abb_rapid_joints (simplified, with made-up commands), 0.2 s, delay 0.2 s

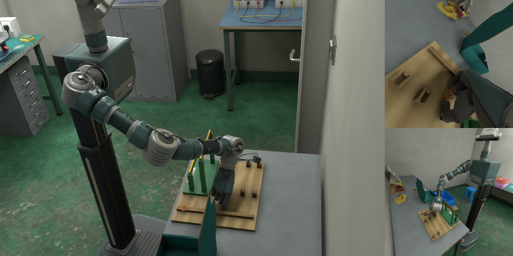R joints 63 7 -101 62 55 -100 139, 517 -54 789, -18 -4 -98, 19 -98 0, 20, tips 17 23 107, 17 72 108, 6 44 74, -10 40 66, -22 39 60. Torso joints 782. Base. Camera 957 -1071 1938, -38 72 -58, 91 40 -10
MoveAbsJ [62.8,7.4,-101.3,61.8,55.1,-100.3,138.8], v10, fine, tool0;
g_MoveTo 19.9;
Set_thumb [16.9,22.8,106.8];
Set_index [16.7,71.7,107.7];
Set_middle [6.1,43.8,74.2];
Set_ring [-10.2,40.0,66.0];
Set_little [-21.7,39.1,59.6];
Set_torso [782.4];
Set_base [0.0,0.0,0.0];

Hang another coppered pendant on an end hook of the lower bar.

MoveAbsJ [62.7,7.6,-101.4,62.2,54.8,-99.6,138.7], v20, fine, tool0;
g_MoveTo 4.1;
Set_thumb [17.7,36.5,101.6];
Set_index [19.7,55.3,100.4];
Set_middle [6.1,43.8,71.2];
Set_ring [-10.2,40.0,63.0];
Set_little [-20.6,39.1,56.5];
